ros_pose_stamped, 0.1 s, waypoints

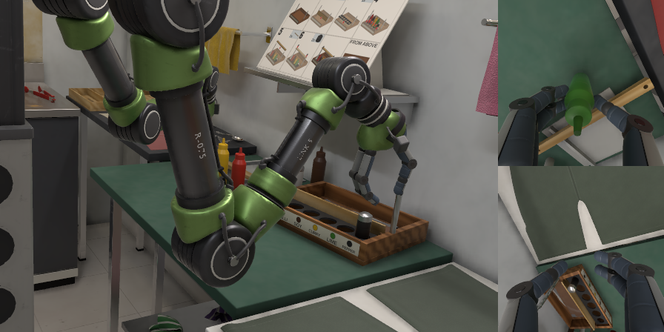R 532 -224 226, 24 -6 -97, -94 24 -25, 39, tips 0 -28 145, 12 27 146, -12 27 146. L 593 595 91, 0 0 -100, 66 75 0, 32, tips 0 24 145, 12 -26 146, -12 -24 146. Base. Camera -210 -881 532, 53 80 -28, 84 -53 10
right_pose: {position: {x: 0.5317, y: -0.2240, z: 0.2264}, orientation: {x: -0.610, y: 0.782, z: -0.096, w: 0.077}}
right_gripper: {position: 0.0388}
right_thumb: {thumb_x: 0.0000, thumb_y: -0.0284, thumb_z: 0.1453}
right_index: {index_x: 0.0115, index_y: 0.0275, index_z: 0.1464}
right_middle: {middle_x: -0.0115, middle_y: 0.0274, middle_z: 0.1464}
left_pose: {position: {x: 0.5928, y: 0.5946, z: 0.0913}, orientation: {x: -0.353, y: -0.936, z: 0.001, w: 0.000}}
left_gripper: {position: 0.0317}
left_thumb: {thumb_x: 0.0000, thumb_y: 0.0240, thumb_z: 0.1448}
left_index: {index_x: 0.0115, index_y: -0.0256, index_z: 0.1461}
left_middle: {middle_x: -0.0115, middle_y: -0.0239, middle_z: 0.1461}
base: {forward: 0.0000, left: 0.0000, turn_left: 0.000}

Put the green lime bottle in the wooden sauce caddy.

right_pose: {position: {x: 0.5317, y: -0.2241, z: 0.2264}, orientation: {x: -0.616, y: 0.779, z: -0.094, w: 0.076}}
right_gripper: {position: 0.0382}
right_thumb: {thumb_x: 0.0000, thumb_y: -0.0279, thumb_z: 0.1453}
right_index: {index_x: 0.0115, index_y: 0.0260, index_z: 0.1463}
left_pose: {position: {x: 0.5815, y: 0.5854, z: 0.1088}, orientation: {x: -0.354, y: -0.935, z: 0.000, w: 0.001}}
left_gripper: {position: 0.0173}
left_thumb: {thumb_x: 0.0000, thumb_y: 0.0127, thumb_z: 0.1417}
left_index: {index_x: 0.0115, index_y: -0.0149, index_z: 0.1435}
left_middle: {middle_x: -0.0115, middle_y: -0.0155, middle_z: 0.1442}
base: {forward: 0.0001, left: -0.0006, turn_left: 0.000}
